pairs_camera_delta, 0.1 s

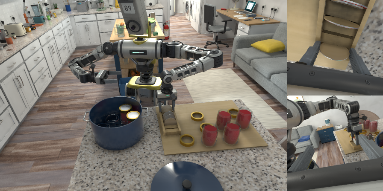R -162 -115 1220, 99 -1 -12, -9 52 -85, 103. L 138 79 1179, 7 85 52, -100 9 -2, 66. Base. Camera 1664, -7 -85 -53

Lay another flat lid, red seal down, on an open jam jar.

R: position x=+0 y=+0 z=+0 | L: position x=-1 y=-14 z=-9 grip=-4 | base forward=+0 left=+0 turn_left=+0.0
